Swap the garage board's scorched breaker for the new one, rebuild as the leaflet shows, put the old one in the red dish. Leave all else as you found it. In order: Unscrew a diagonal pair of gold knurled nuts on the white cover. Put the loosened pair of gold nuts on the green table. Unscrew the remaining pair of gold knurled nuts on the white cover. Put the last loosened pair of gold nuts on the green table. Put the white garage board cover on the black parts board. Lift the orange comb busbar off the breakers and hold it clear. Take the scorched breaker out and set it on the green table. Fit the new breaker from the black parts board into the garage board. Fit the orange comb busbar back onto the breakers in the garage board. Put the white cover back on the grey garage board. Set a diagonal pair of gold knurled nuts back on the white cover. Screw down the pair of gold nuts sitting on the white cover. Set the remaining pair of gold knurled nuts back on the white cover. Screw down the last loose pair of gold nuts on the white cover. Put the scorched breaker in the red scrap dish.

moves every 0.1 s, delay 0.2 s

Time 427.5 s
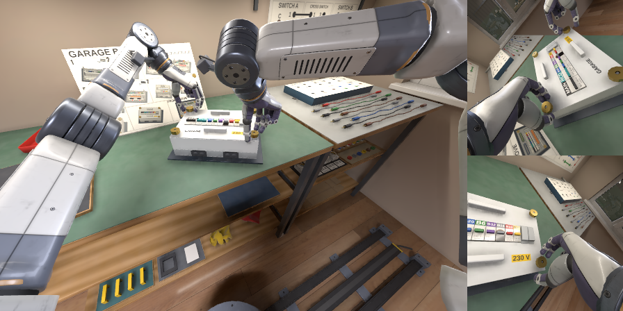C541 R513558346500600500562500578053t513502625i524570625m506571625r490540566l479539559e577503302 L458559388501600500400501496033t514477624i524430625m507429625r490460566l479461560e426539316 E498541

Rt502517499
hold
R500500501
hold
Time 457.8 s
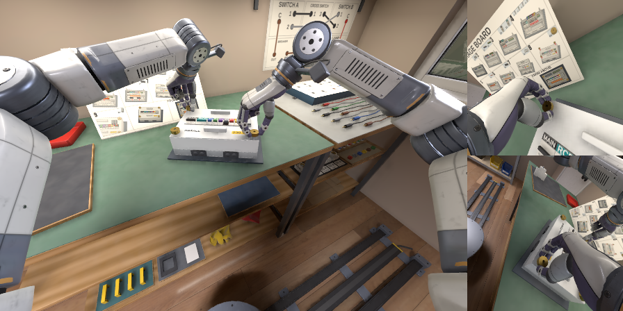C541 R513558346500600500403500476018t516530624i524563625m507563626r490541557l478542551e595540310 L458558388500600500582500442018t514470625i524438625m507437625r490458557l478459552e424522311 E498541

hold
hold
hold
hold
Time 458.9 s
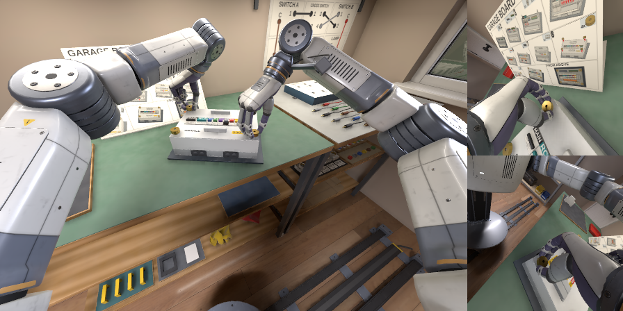C541 R513558346500600500413500452018t516530624i524563626m507563626r490543556l478542551e590541313 L458558388500600500594500465018t515470625i524437625m506437625r490458556l478458551e432523313 E498541

R501500500501553499500t501496500i500504500m500504500 L500500499500552500500t499504500i500496500m500495500
R500500500500554500500e530484476 L500501499500554499500m500497500e447507485
R499500500500554501500 L500501500500555499500t500502500i500497500m500499500r500501502l500501501
R500500499500554501500t499500499m500501499r500498502l500499501 L500500500500555499500t501500499r500501504l500502504
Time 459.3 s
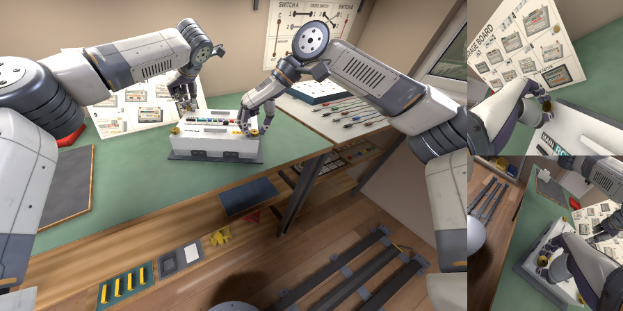C541 R514558346501600500401501511026t516526625i524567626m507567626r490542556l478542551e603536305 L458558388500600500558500418027t514475625i524434626m506432625r490458556l478458551e412523308 E498541

R500500499500554501500r500499506l501498505 L500500500500555499500l500501503e469518490
R499500500500554500500t499501500r500499506l501499504 L500500500501555499500r500501506l501501505
R499499500500554500500l501499506 L500500501501554499500i500501500m501500500r500501505
R499499500500553500500r500500502e472467505 L500501501500553499500r500501505l500500503
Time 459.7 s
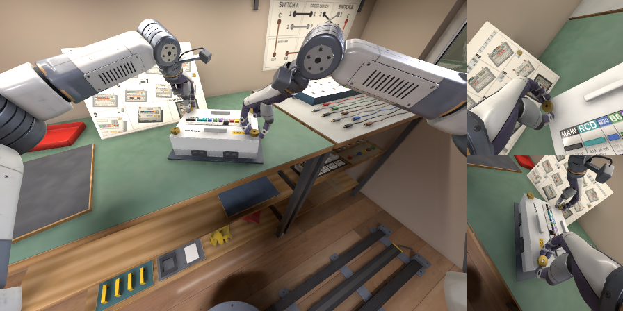C541 R514558346500600500436500577028t516525624i524568626m507568625r490540560l478540553e605526300 L458558388500600499484499401028t515475624i524431626m506432625r490459560l478460554e399530304 E498541

R500500501500553500500r500500502l500499504 L500501501500552499500r500500502l500500502
R500500501500553499500r500500502l500500502 L500500500500553499500r500500502l500500502
R500500500500546499500r500500502e460478509 L500500500501546500500
R500501500500537500500r500500502 L501501500501537500500
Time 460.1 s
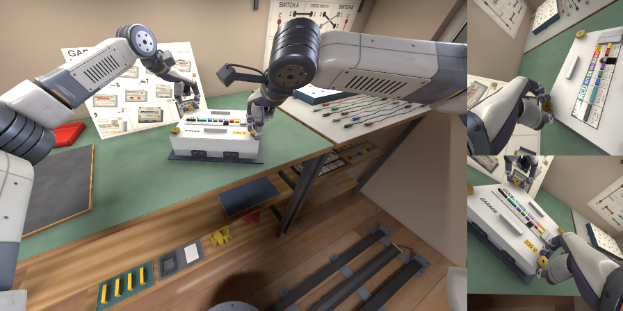C541 R514558346500600500506500600027t515526625i524568626m507568625r490540564l479539559e592514303 L458558388500600499421500439028t515475624i524432626m507432625r490460565l478460558e404537309 E498541

R500500499500531500500e471484503 L501500500501531500500l501501501
R500500499500526500500e473481498 L501499500500526500500
R500500500500515499500 L500500500500515501500
R500500500
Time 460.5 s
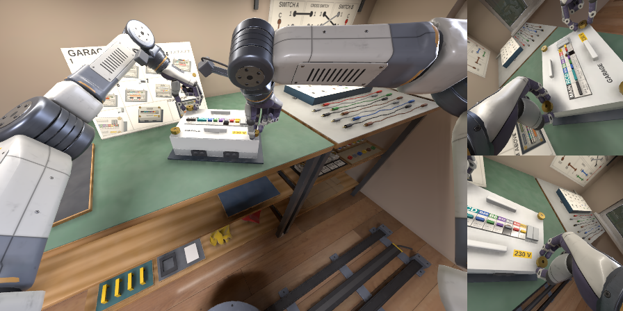C541 R513558346500600500555500584027t515526625i524568626m507568625r490540566l479539559e579507304 L458558388501600500401501487028t515475624i524432626m507432625r490460566l479461559e421535314 E498541

hold
L499500501500500500500
hold
hold
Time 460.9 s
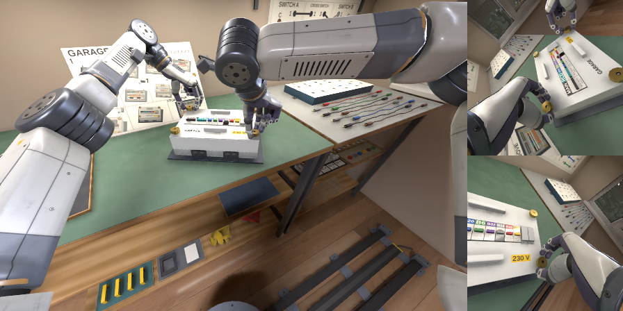C541 R513557346500600500562499579027t515526625i524568626m507568625r490540566l479539559e578505304 L458558388500600500400500495028t515475624i524432626m507432625r490460566l479461560e424534315 E498541

hold
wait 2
R500501500
hold
hold
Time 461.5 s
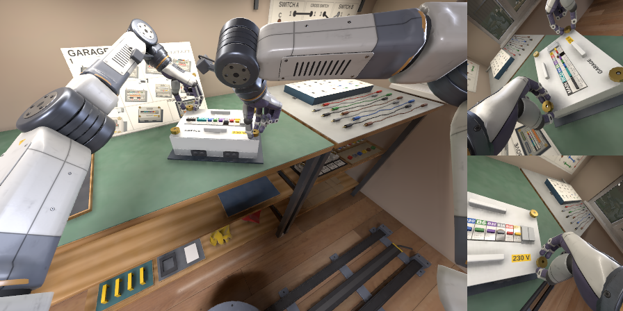C541 R513557346500600500561500579027t515526625i524568626m507568625r490540566l479539559e578506304 L458558388500600500400500496028t515475624i524432626m507432625r490460566l479461560e425534315 E498541

hold
Rt500506500i500493499m500495500 L500500500500499500500t500496501i500506500m500504501
R500500500500499500500
R499500500500498500500t500503500i500493500m500495500 L500500499500498500500t500495500i500506500m500505500
R500500501500496500500t500500499i499500500m500495500 L500500500500495500500t500499500i500501500m500506500
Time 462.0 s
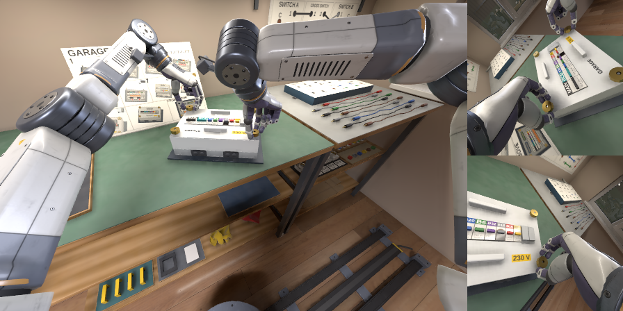C541 R513558346500600500561500579023t515527625i524565626m507566625r490540566l479539559e578506304 L458558388500600500400500495024t515473625i524435626m507434626r490460566l479461560e424534315 E498541

R500500500500489500500t500503499i499499500m500499500 L500500500500489500500t500497499i500502499m500501499
R500500500500481500500t501510498i499496499m499498499r500500499 L500500500500481500500t501491498i499505499m499503499r500500499l500500499
R500499500499469500500t501516496i499493498m499496498r500500497l500500497e528508493 L499499500500469500500t502485496i499507498m499505497r500500497l500500498e457505486
R500498500499458500500t500514497l501500497 L500498500500458500500t503481495i498509498m499508497l501500497
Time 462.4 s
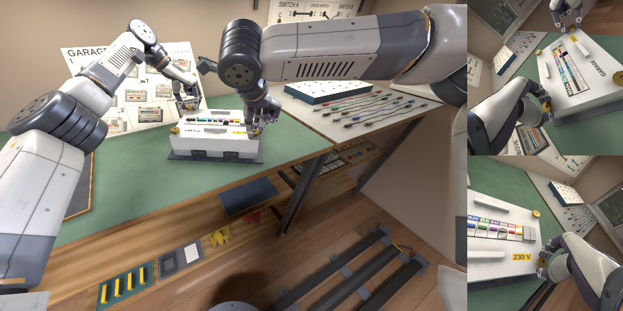C541 R513558346500600500552500585021t515527625i524563626m507563626r490540566l479539559e582507303 L458558388500600500401500484021t514473625i524437626m507437626r490460566l479461560e415537313 E498541

R500498500500452501500r500500497 L500498500500452500500t503483495i498510497r500500497
R501498500500450501500t500514496i499493498m500495498r500500497l501501498e541526491 L500497500500449499500r500500497l501499497e472487482
R501497500500448501500t500516495i499492497m500494497l500500498 L501497500500448499500r500500497
R500498500500447501500t500517495i499491497r500500497l500500498 L501497500501447499500r500500497l500500498
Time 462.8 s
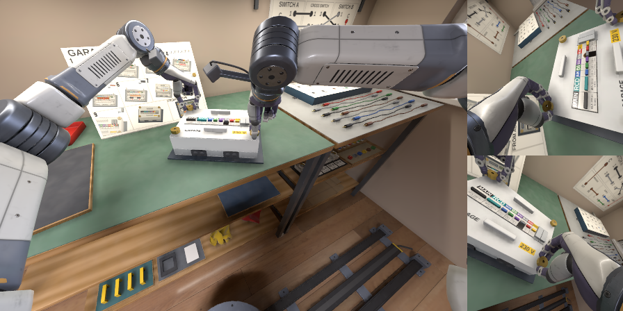C541 R513557346501600499504501600018t515529625i524563626m506563625r490540563l479540557e593512301 L458557388499600499422499438018t514470624i524437626m506437625r490460563l479461557e403536308 E498541

R500498500500447501500r500500497l500500498e520529499 L501497500500447500500r500500497l500500498
R500497500501448501500l500501498e510532506 L501498500500448500500
R500497500501448501500r500501498l500501498e498543517 L500498500500447500500r500499497l500499498
R500498501500445500500 L500497500500444500500
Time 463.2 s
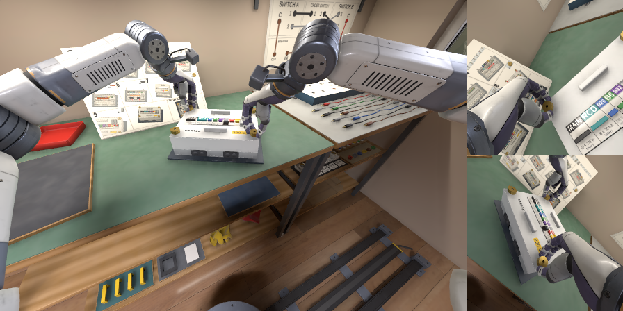C541 R513557346501600499429501570018t515530625i524562625m506563625r490540559l479540554e606528300 L458557388500600499493499400018t514470625i524438626m506438625r491460559l479461554e402527304 E498541

R500498501499442500500 L500497500500441500500e551484515
R500498500499440500500r499501499l500501499 L500498500500440501500r499499499l500499499
R500498500499439500500e460508524 L500497500499439501500
R500498500500453501500 L501498499499454500500
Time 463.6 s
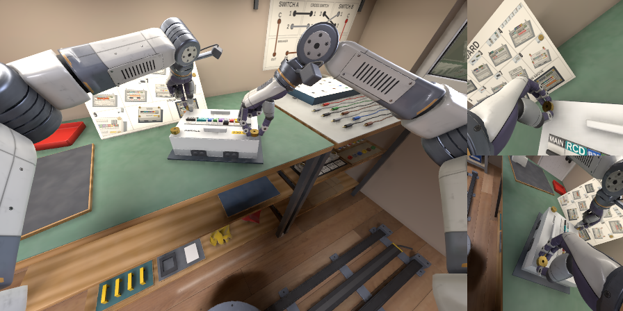C541 R513557346501600500400501510018t515530625i525563626m506563625r490541558l479541552e601539306 L458557388501600500558500418018t514471625i524438626m506438625r491459557l479460552e414522308 E498541

R499498499500477500500r500501499l500500499 L501497499500477500500m500506497r500498499l500499499
hold
R499498499499499499500
L500498499499500500500
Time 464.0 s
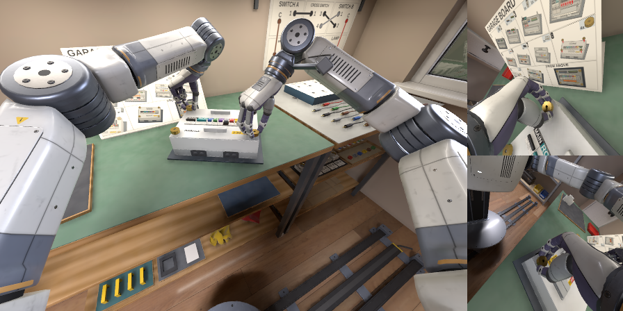C541 R513557346499600500414500449018t515531625i525563626m506563625r490542556l478542551e589541314 L458557388500600501595500468018t513471625i524439626m506438625r490458556l478458551e434522313 E498541

R500498499
Rt500511497i498493498m500495499 Lt503488497i499506498m500505498
R500500499500504500500t500503499i499498499m500499499 L500500499500503500500t501496499i500502499m500501499
R500501499500511500500t500499500i500501500m500501500 L500501499500511500500t500501500i500499500m500499500
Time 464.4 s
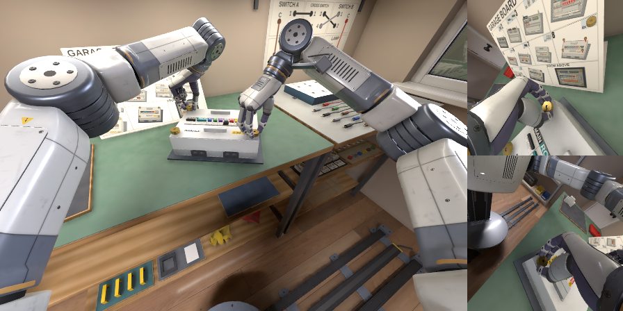C541 R513557346500600500414499449018t515531625i525563626m506563625r490542556l478542551e589541314 L458557388500600500595500468018t513471624i524438626m506438625r490457556l478458551e435522313 E498541

R500502499500528499500t500497500i500504500m500504500e524496487 L500501499500528500500t500504500i500497500m500496500e466495493
R500501500500544499500t501496500i500505500m500504500 L500501500500545499500t499505500i499495500m500495500
R500500499501553500500 L500501499500553499500
R500499499501554500500m500501500r500499501l500499501 L500500499500554500500t500501500i500496500r500501502l500501501e449506484
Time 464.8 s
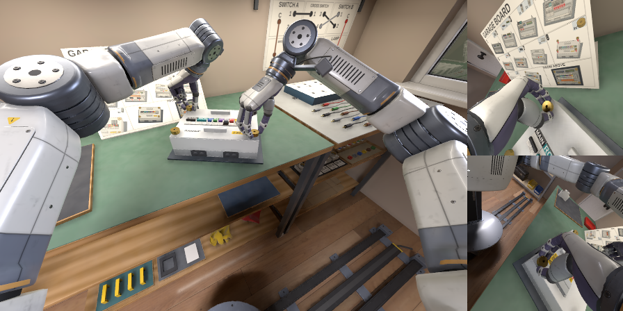C541 R513558346500600500406500466022t515528625i525565626m506565625r490542556l478542551e593541312 L458558388500600500587500451022t514473625i524437626m506436625r490457556l478458551e428521312 E498541

R500500500500554500500t500499500r500497503 L500501500500555500500t501499500r500502504l500502504
R500500500500555501500i499500500r500498506l501498505e512474483 L500500500500555499500i500499500r500501503l501503504
R499500500500555501500t499500500i499499500l501499504 L499500500500554499500t501499500m501500500r500501506l501501505
R499499500500554501500l501498504 L499501500500554499500t501499500i500501500
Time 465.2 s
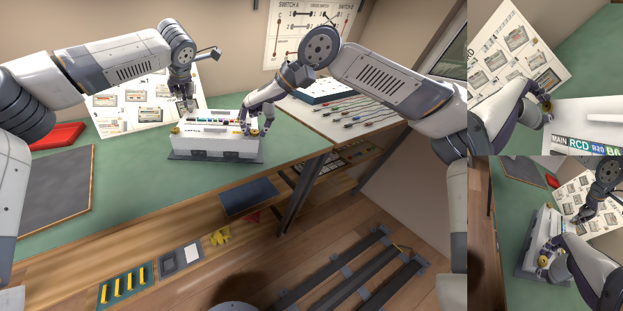C541 R514558346501600500408501540028t516525625i525569626m506568625r490541557l478541551e605535303 L458557388500600500530500404029t513476625i524432626m506432625r490458558l478459552e407523306 E498541

R499500500500553500500r500500502l501499503 L499501500500553499500l500500503e490520501
R500500500500553500500r500500502 L500501501500553499500r500500502
R500500500500552500500r500500502e465470509 L500500501500552500500r500500502l500500502
R500500500500551500500r500500502l500500502 L500501501500551500500
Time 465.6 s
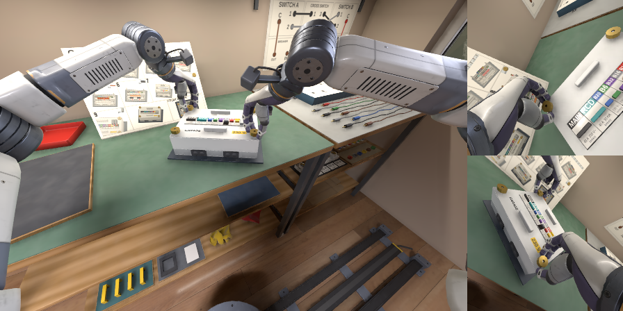C541 R513558346500600500470500596027t515525625i524568626m506568625r490540563l479539557e599521302 L458558388500600499447499415028t515475625i524432626m507432625r490459563l479461557e399534305 E498541

R500499501500544500500r500500502 L500501500501544499500r500500502
R500500500500537499500e466482506 L500501500501537499500r500501501
R500500500499532499500e468476499 L500501500500531501500
R500500499500526500500e473475494 L501499500500526501500
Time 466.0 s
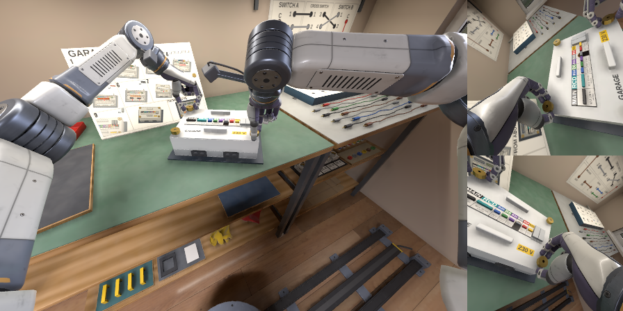C541 R513558346499600500530500595027t515525625i524568626m506568625r490540565l479538559e588514305 L458558388501600500408500461027t515474625i524432626m507432625r490459565l478460559e408537310 E498541

R500499500500514500500 L501499500500515500500
L500500500
hold
R499500499500500500500
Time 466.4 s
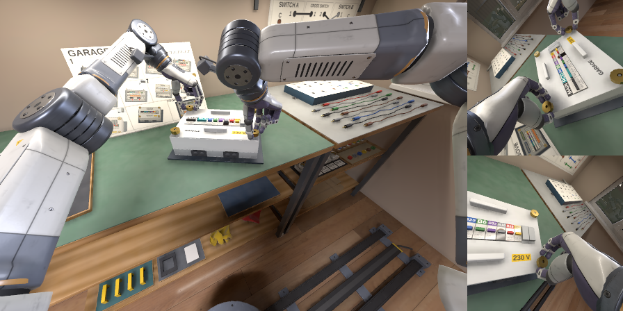C541 R513558346500600500561500579027t515525625i524568626m506568625r490540566l479538559e578505304 L459558388501600499400501495027t515474625i524432626m507432625r490460566l478460559e424534315 E498541

hold
hold
Rt500505500i500496500m500497500 Lt500496500i500505500m500504500
R500501501500499500500t500506500i500494500m500496500 L500500500500499500500t500494500i500507500m500505500
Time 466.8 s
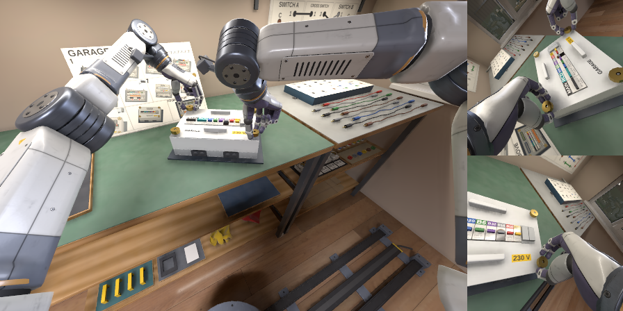C541 R513558346500600500562500579027t515525625i524568626m506568625r490540566l479538559e578505304 L458558388501600499400501495027t515474625i524432626m507432625r490460566l478460559e425534315 E498541

R500501501500497500500t500506500i500494500m500496500 L500500500500497500500i500507500m500505500
R500500500500495500500t500501499i500494499m500496500 L500500500500495500500t500500499i500507500m500505500
R501500500500489500500i500499499m500496500 L500500500500489500500t501495499i500504499m500502500
R500500500500481500500m500495500 L500500500500481500500t502488497i499506498m499504498r500499498l501500499
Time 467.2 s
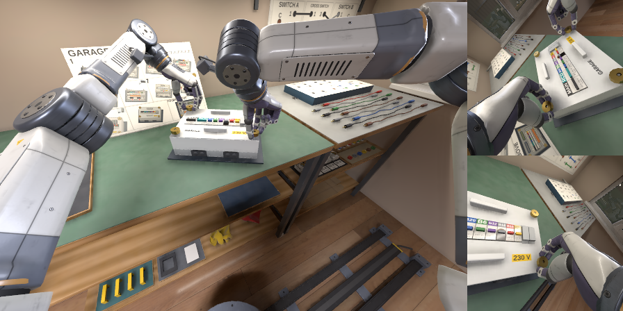C541 R513558346500600500560500580021t515528625i524563626m506564625r490540566l479538559e579506304 L458558388501600499400500493020t514472625i524437626m507436626r490460566l478460559e422535315 E498541

R500499500500469500500t500509498i499496499m500499499l500501500e528508493 L499499500500469500500t503481495i498507497m499505497r500500497l501500497e456505485
R500498500499459500500t501515497i499493499m500498499r500500497l500501498 L499498500500459500500t503483495
R500498499500452500500m500498498l501500497 L500498500500452500500t502487496i498507497m500504498r500500497
R500498500500449500500t501514497i499492498m500495498r500500497l501501497e541526491 L501497500500449500500t502486496i498509497m500505498r500500497l500500498
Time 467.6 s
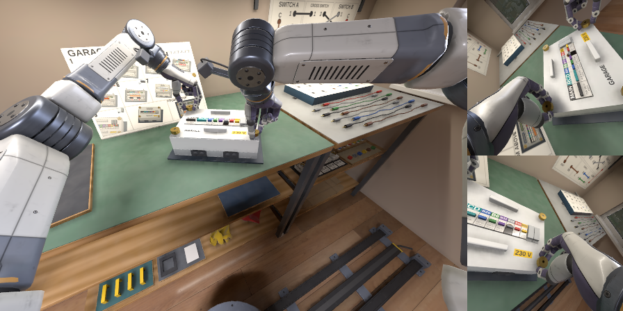C541 R513558346500600500530500596019t515528624i524563625m506562625r490540566l479539559e589509301 L458558388500600499408500460018t514470624i524438626m506437625r490460564l479460557e406536309 E498541

R501498500500448501500t501515496i498491497m500494497r500500497l501501498 L501497500501448500500t502484495i498510496m500506497l500500498
R501499500500448501500t501516496i498490497m500493497r500500497l501501498 L500497500501447500500r500500497l500499498e497475491
R501500500500448501500t502516495l500500498 L501500500500447500500l500499498
R500500501500448500500r500500497l500500498 L501500500500447499500m500506498r500499497l500499498
